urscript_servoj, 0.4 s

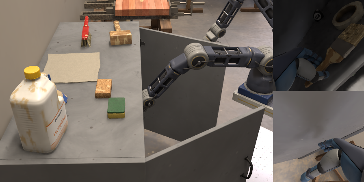R joints 2 40 11 119 -67 -24 25, 675 22 702, 6 7 -100, 62 78 10, 81, tips 13 -10 103, 18 89 104, 3 90 105, -11 90 102. L joints 53 76 6 67 3 1 -11, 661 642 538, 0 -1 -100, -71 -70 1, 30, tips 12 -17 104, 17 -61 105, 3 -59 105, -11 -56 102. Torso joints 368. Camera -310 1546 1650, 59 -59 -56, -71 -70 -1
servoj([0.0277, 0.6965, 0.1930, 2.0764, -1.1694, -0.4229, 0.4322]) # right
rq_move(0) # right
set_thumb([0.013, -0.010, 0.103]) # right
set_index([0.018, 0.089, 0.104]) # right
set_middle([0.003, 0.090, 0.105]) # right
set_ring([-0.011, 0.090, 0.102]) # right
servoj([0.9202, 1.3251, 0.0963, 1.1729, 0.0519, 0.0098, -0.1985]) # left
rq_move(160) # left
set_thumb([0.012, -0.017, 0.104]) # left
set_index([0.017, -0.061, 0.105]) # left
set_middle([0.003, -0.059, 0.105]) # left
set_ring([-0.011, -0.056, 0.102]) # left
set_torso([0.368])

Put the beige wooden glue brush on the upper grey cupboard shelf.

servoj([0.0279, 0.6970, 0.1933, 2.0761, -1.1703, -0.4225, 0.4330]) # right
servoj([0.9075, 1.4532, 0.0909, 0.9841, 0.0517, 0.0635, -0.1960]) # left
rq_move(207) # left
set_thumb([0.013, -0.052, 0.091]) # left
set_index([0.017, -0.039, 0.098]) # left
set_middle([0.003, -0.049, 0.102]) # left
set_ring([-0.010, -0.051, 0.100]) # left
